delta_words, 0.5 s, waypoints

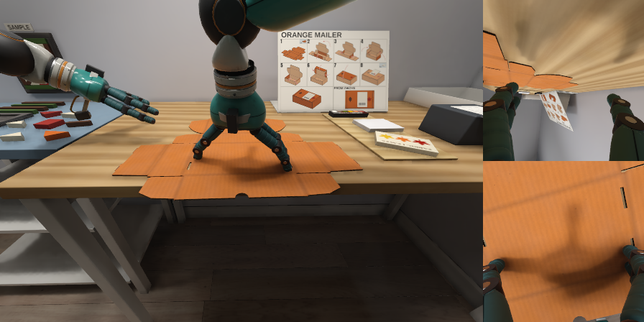R -2 191 306, 4 98 21, 98 0 -17, 126, tips 0 -91 135, 12 88 137, -12 93 134. L -254 127 474, 73 53 43, -51 0 86, 126, tips 0 75 145, 12 -74 147, -12 -74 147. Base. Head 0 32. Camera 997, 0 53 85, 100 0 0

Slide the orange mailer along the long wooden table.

R right 2 down 8 near 18 tipnear 1 cw 1t500500500i500502499m500498501 L away 1 tipaway 0 B500500500
